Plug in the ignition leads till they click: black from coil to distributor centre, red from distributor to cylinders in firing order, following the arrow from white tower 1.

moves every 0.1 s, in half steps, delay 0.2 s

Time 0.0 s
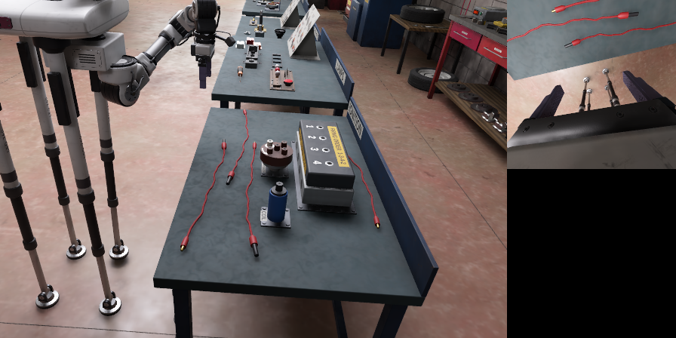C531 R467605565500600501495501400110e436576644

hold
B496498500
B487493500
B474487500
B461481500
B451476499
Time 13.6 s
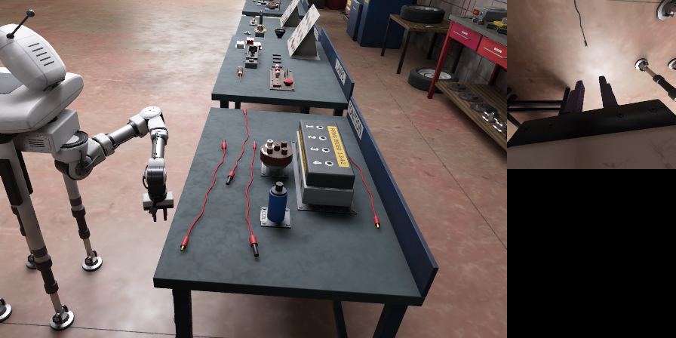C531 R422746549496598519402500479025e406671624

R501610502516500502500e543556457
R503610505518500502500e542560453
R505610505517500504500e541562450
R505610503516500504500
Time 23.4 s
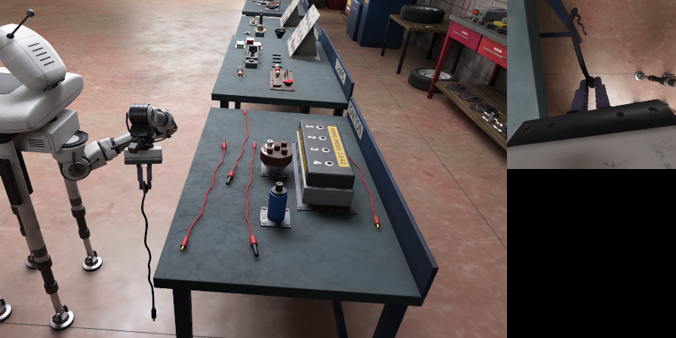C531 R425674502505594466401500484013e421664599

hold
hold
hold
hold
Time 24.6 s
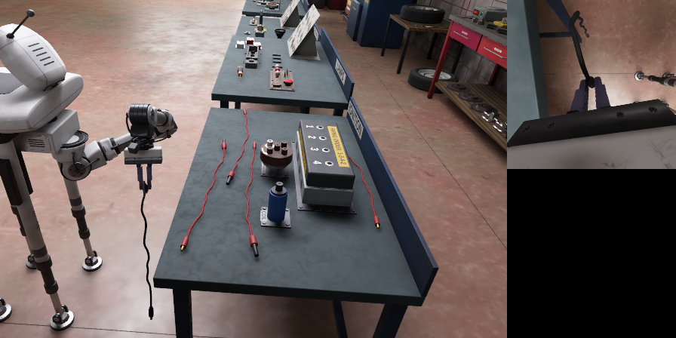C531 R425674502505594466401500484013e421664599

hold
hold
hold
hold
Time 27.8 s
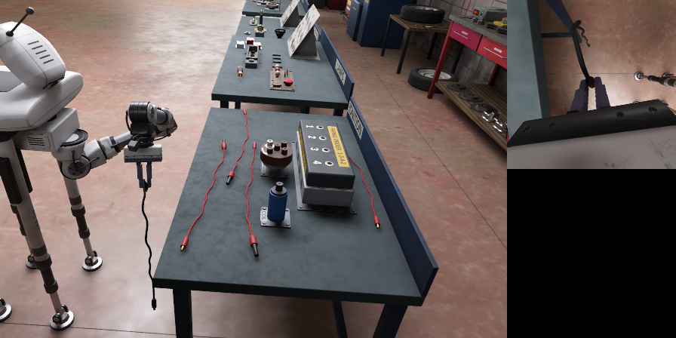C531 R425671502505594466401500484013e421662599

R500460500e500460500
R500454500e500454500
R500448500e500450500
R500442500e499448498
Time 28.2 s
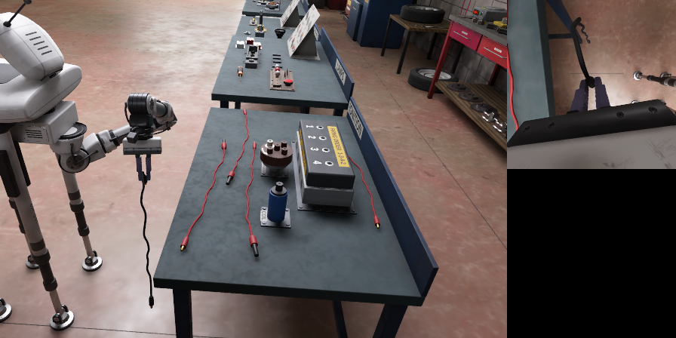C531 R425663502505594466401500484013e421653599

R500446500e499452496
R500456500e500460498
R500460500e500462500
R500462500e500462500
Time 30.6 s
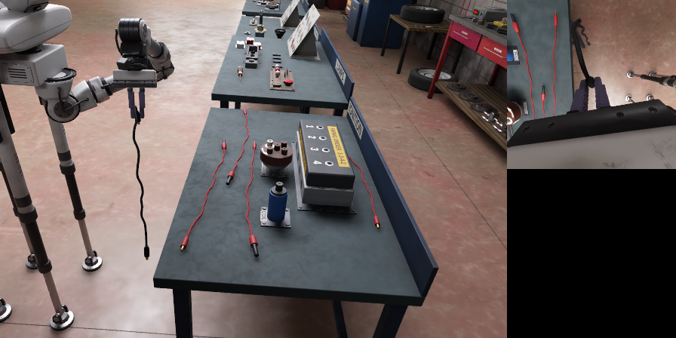C531 R425611502505594466401500484013e421603599

R500460500e500460500
R500460500e500460500
R500460500e500460500
R500458500e500458500
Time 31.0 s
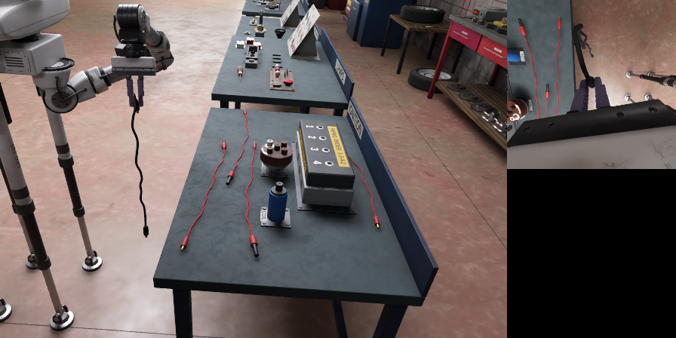C531 R425603502505594466401500484013e421595599

R500460500e500458500
R500456500e500458500
R500458500e500458500
R500456500e500456500
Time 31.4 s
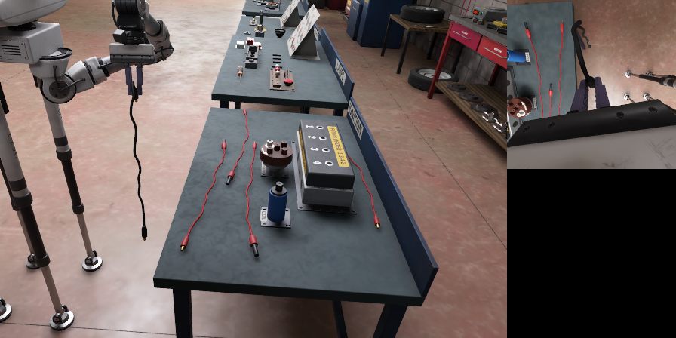C531 R425594502505594466401500484013e421586599

R500456500e500456500
R500456500e500458500
R500458500e500460500
R500460500e500460500
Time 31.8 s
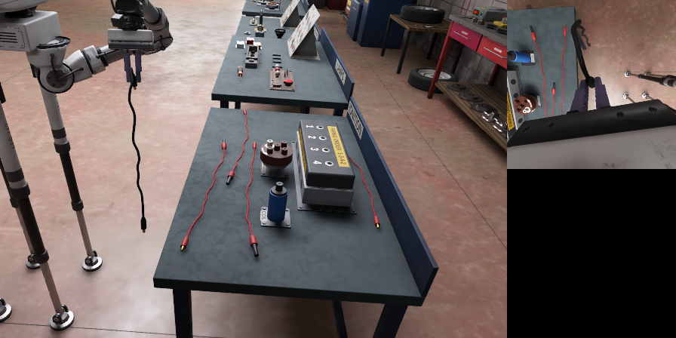C531 R425584502505594466401500484013e421575599

R500462500e500460502
R500468500e501464502
R500476500e501470504
R500482500e500478502
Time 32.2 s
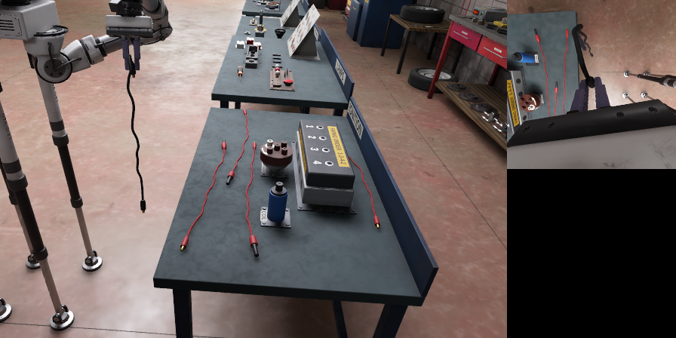C531 R425577502505594466401500484013e421569599

R500490500
R500494500
hold
hold
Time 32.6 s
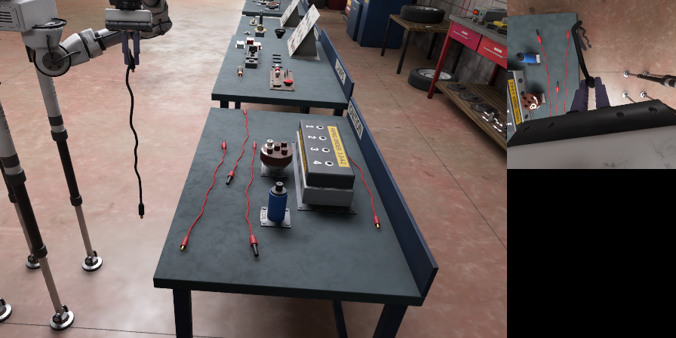C531 R425574502505594466401500484013e421564600

hold
hold
hold
hold
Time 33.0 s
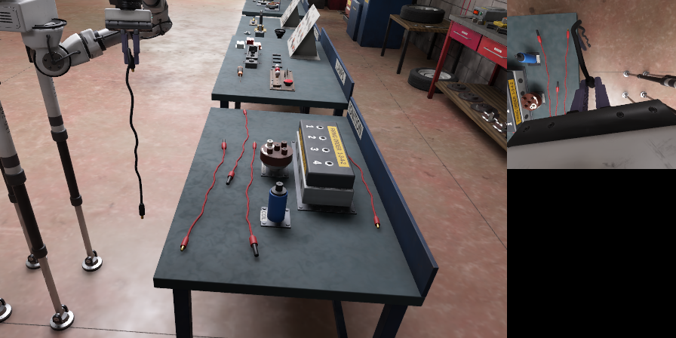C531 R425574502505594466401500484013e421564599

hold
hold
hold
hold
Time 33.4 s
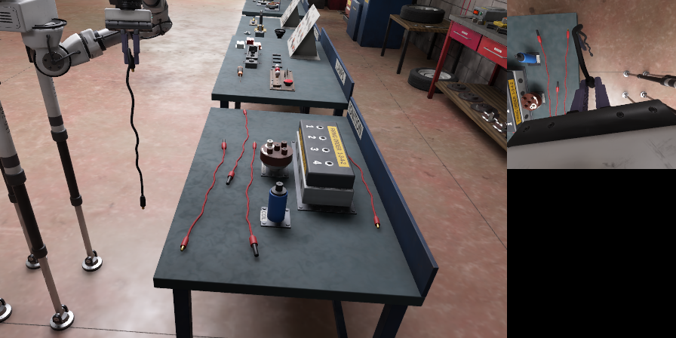C531 R425574502505594466401500484013e421564599

hold
hold
hold
hold
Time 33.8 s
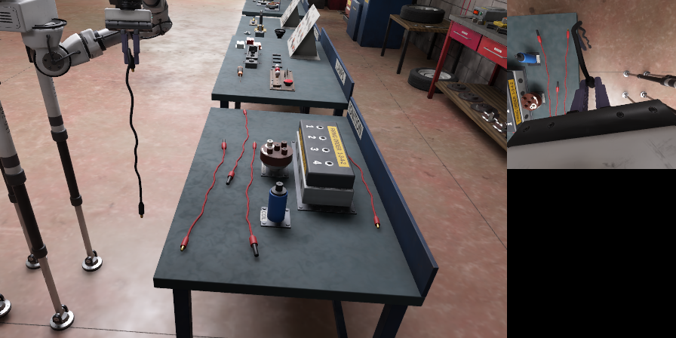C531 R425574502505594466401500484013e421564599

hold
hold
hold
hold
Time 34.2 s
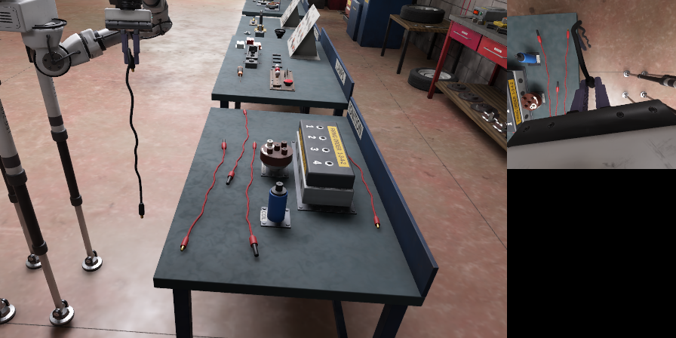C531 R425574502505594466401500484013e421564599

B501500500
B506499500
B518496500
B533493500
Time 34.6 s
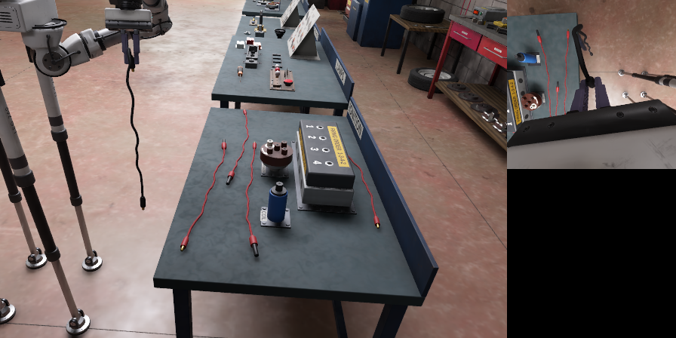C531 R425574502505594466401500484013e421564599

B546490500
B555488500
B560487501
B560487501
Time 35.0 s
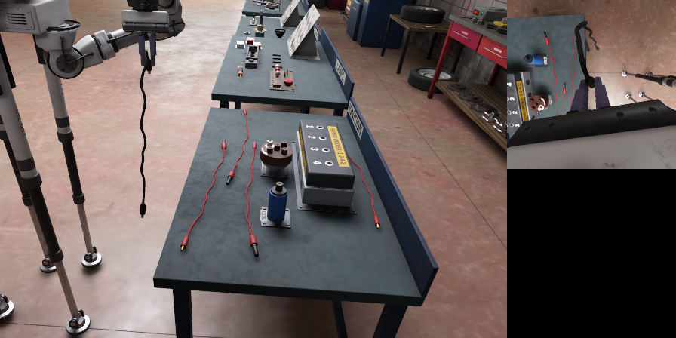C531 R439574498505594466401500484013e433564596

B555488500
B546490500
B533493500
B518496500
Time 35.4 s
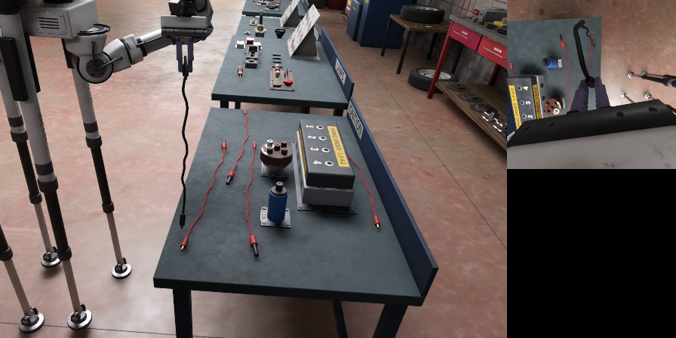C531 R463574492505594466401499484013e457564590

hold
hold
hold
hold
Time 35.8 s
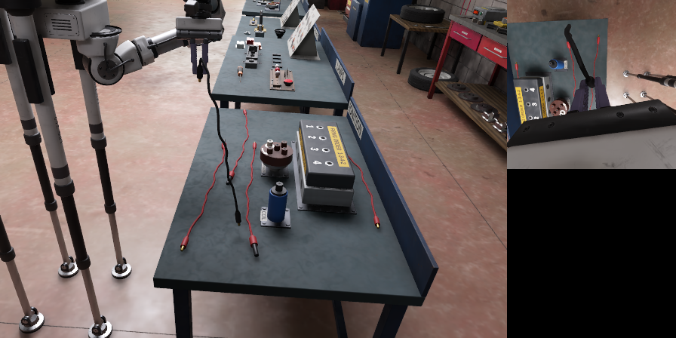C531 R470574490505594466401500484013e466564587

hold
hold
hold
hold
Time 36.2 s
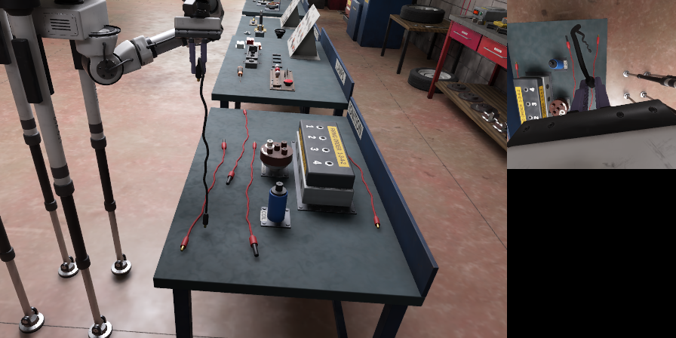C531 R470574490505594466401500484013e466564587

hold
hold
hold
hold
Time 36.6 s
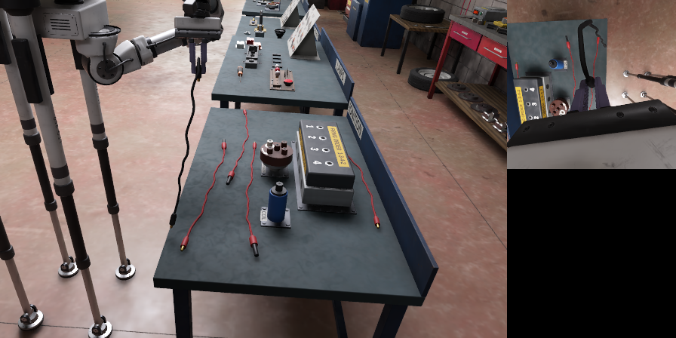C531 R470574490505594466401500484013e466564587

hold
hold
hold
hold
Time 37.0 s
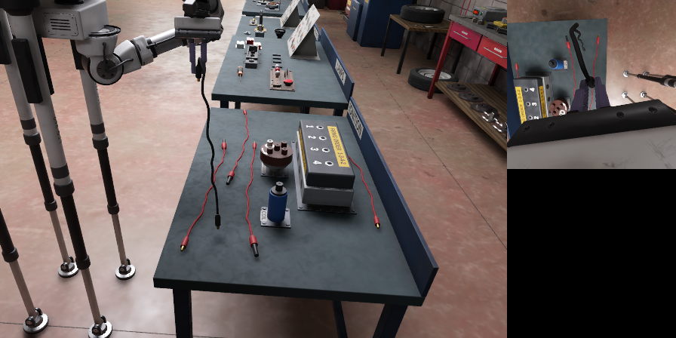C531 R470574490505594466401500484013e466564587

hold
hold
hold
hold
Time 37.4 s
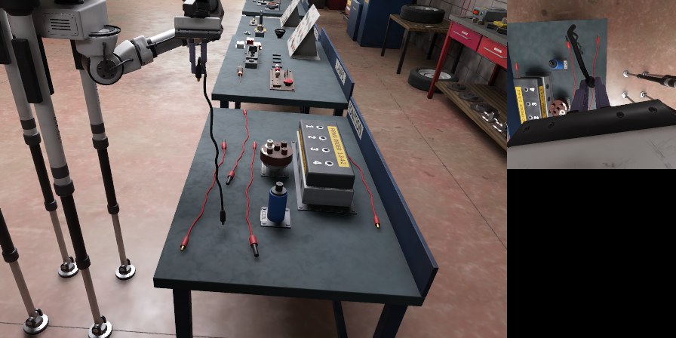C531 R470574490505594466401500484013e466564587

hold
hold
hold
hold
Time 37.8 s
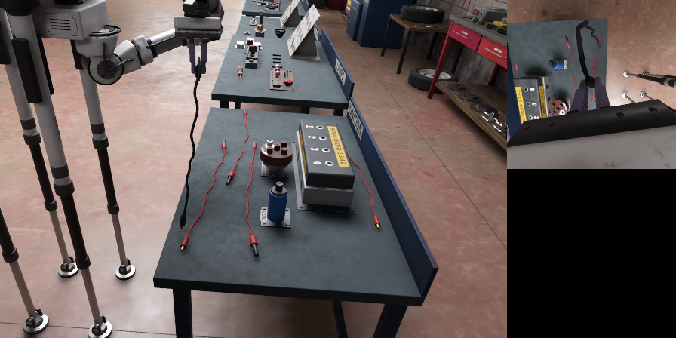C531 R470574490505594466401500484013e466564587

hold
hold
hold
hold
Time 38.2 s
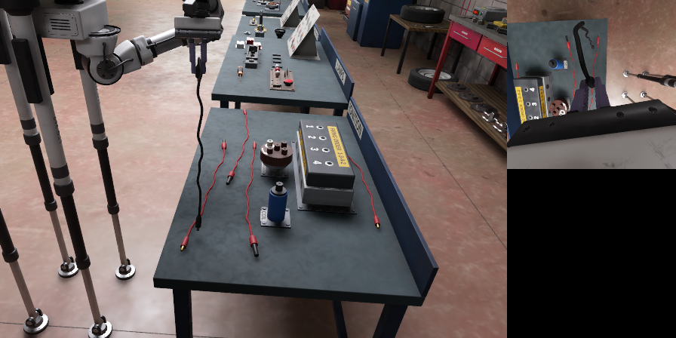C531 R470574490505594466401500484013e466564587

hold
hold
hold
hold
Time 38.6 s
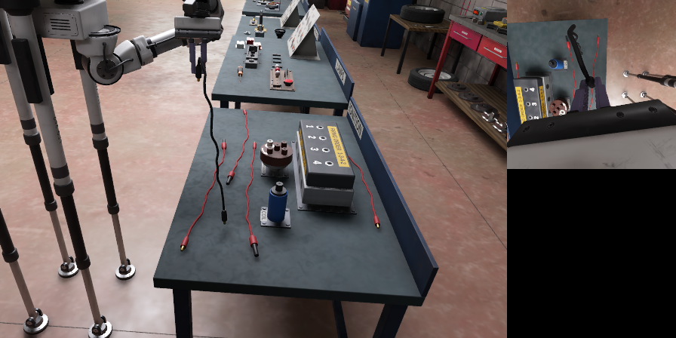C531 R470574490505594466401500484013e466564587

hold
hold
hold
hold
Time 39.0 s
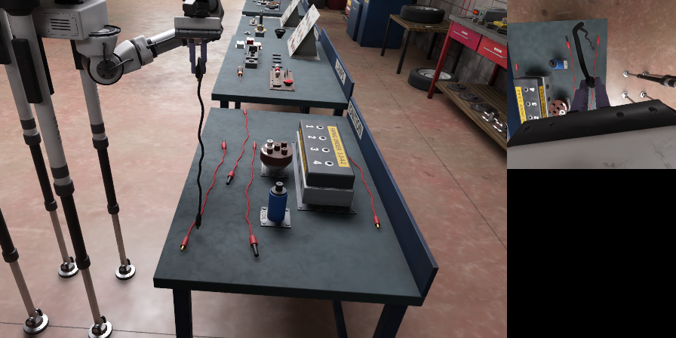C531 R470574490505594466401500484013e466564587

hold
hold
hold
hold
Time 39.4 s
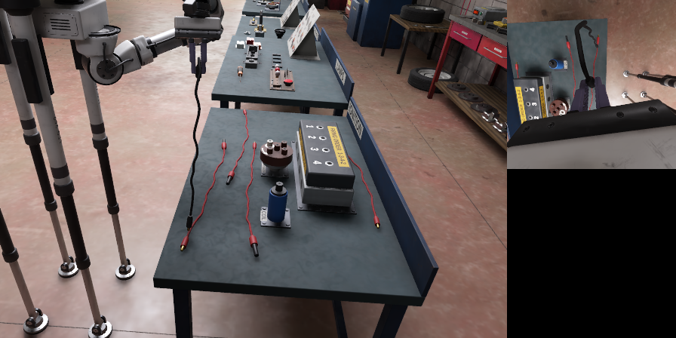C531 R470574490505594466401500484013e466564587

hold
hold
hold
hold
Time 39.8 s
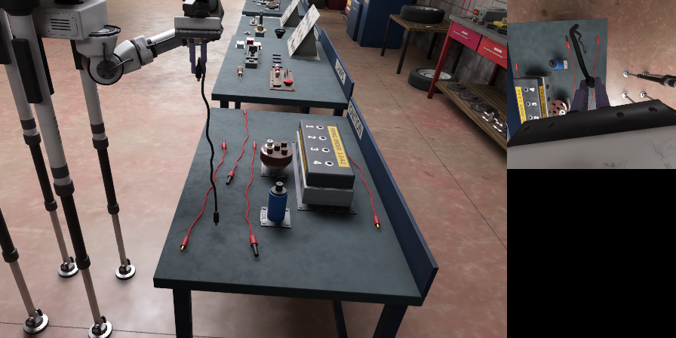C531 R470574490505594466401500484013e466564587

hold
hold
hold
hold
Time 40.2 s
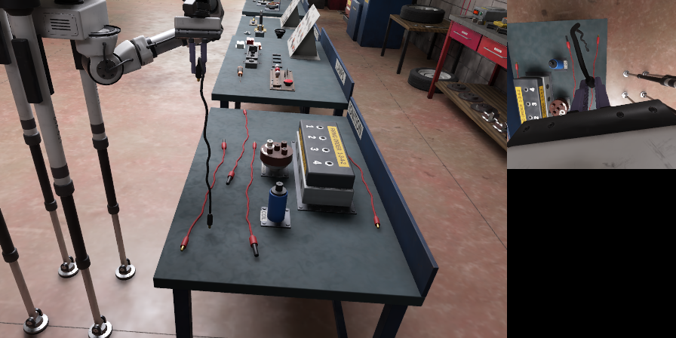C531 R470574490505594466401500484013e466564587

hold
hold
hold
hold
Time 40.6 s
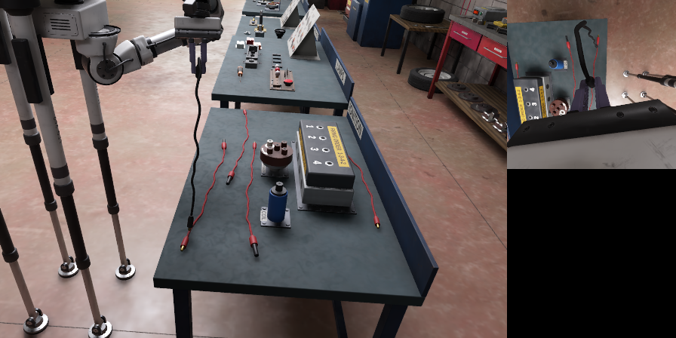C531 R470574490505594466401500484013e466564587

hold
hold
hold
hold
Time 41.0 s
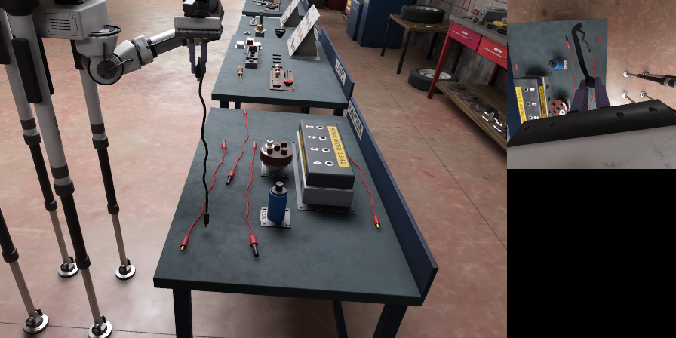C531 R470574490505594466401500484013e466564587

hold
hold
hold
hold
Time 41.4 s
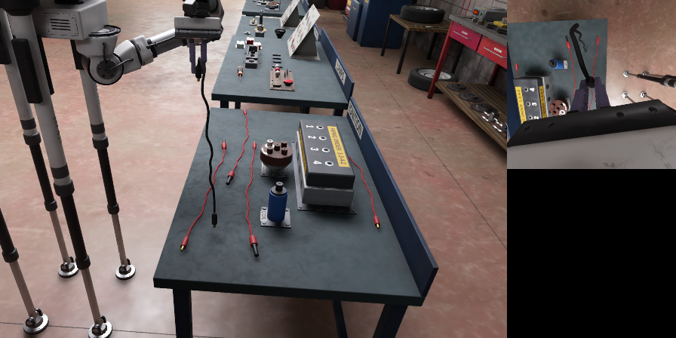C531 R470574490505594466401500484013e466564587

hold
hold
hold
hold
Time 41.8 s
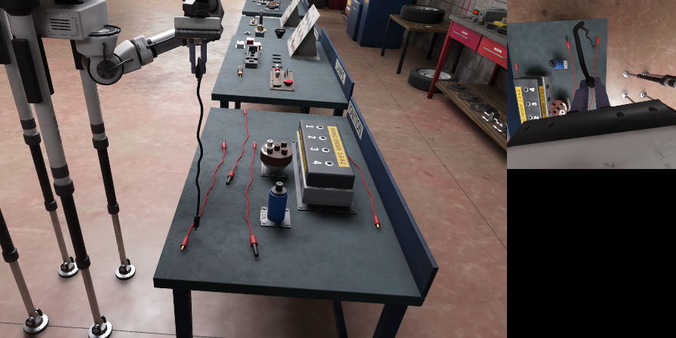C531 R470574490505594466401500484013e466564587

hold
hold
hold
hold
